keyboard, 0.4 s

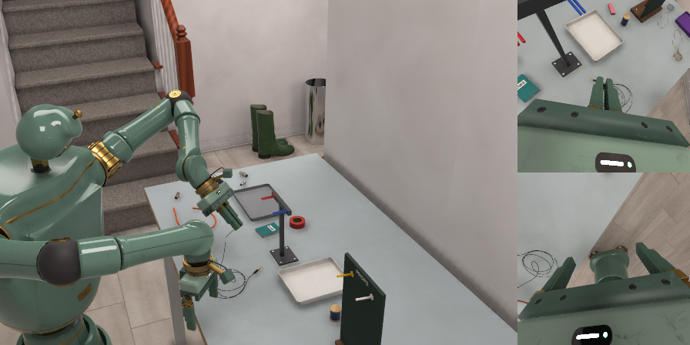R -161 905 1002, 0 100 0, -36 0 -93, 110. L -89 875 1318, 61 72 -34, -48 -1 -88, 5. Camera 1040, -1 47 88, 100 3 0

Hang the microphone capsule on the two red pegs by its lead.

L> d11 r30 w34 k3 q22 l12
